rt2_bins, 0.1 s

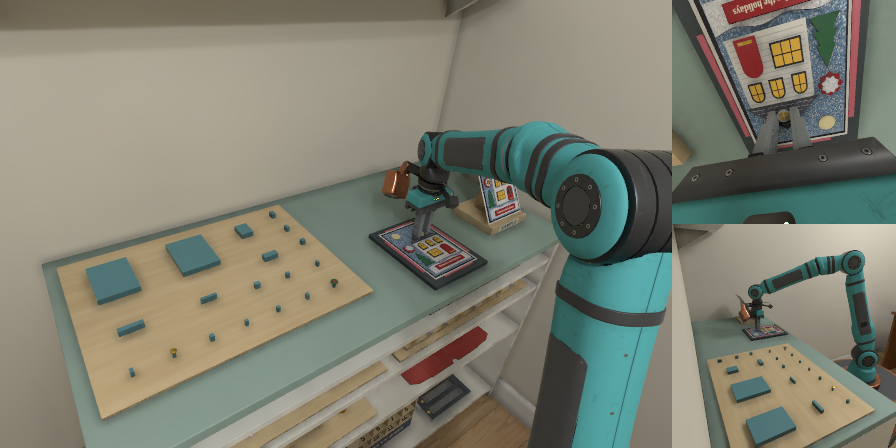R 493 -551 817, 0 0 -100, 38 92 0, 18. Camera 247 365 1417, 40 -73 -55, -85 -52 8

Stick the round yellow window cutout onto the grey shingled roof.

0 128 128 128 128 128 128 218
